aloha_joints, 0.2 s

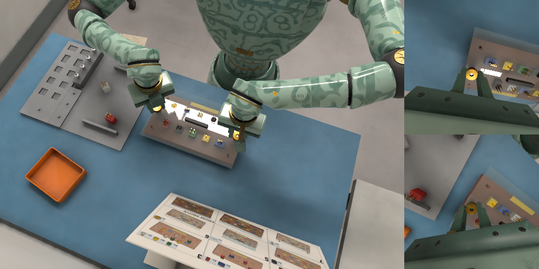R joints 75 42 -63 114 125 -133 -108, 460 -188 895, 0 -1 -100, -68 73 0, 24. L joints 114 20 -111 101 123 -85 100, 475 59 896, 1 0 -100, -4 -100 0, 24. Torso joints 257. Base. Camera 811 74 1671, -37 -13 -92, -31 95 -1
[1.982, 0.349, -1.934, 1.766, 2.147, -1.483, 1.742, 0.22, 1.308, 0.729, -1.108, 1.987, 2.174, -2.328, -1.887, 0.22, 0.257, 0.000, 0.000, 0.000]

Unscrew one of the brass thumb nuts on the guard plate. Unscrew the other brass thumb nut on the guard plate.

[2.042, 0.329, -2.012, 1.769, 2.167, -1.400, 2.144, 0.00, 1.247, 0.710, -1.030, 1.989, 2.194, -2.408, -2.295, 0.00, 0.257, 0.000, 0.000, 0.000]
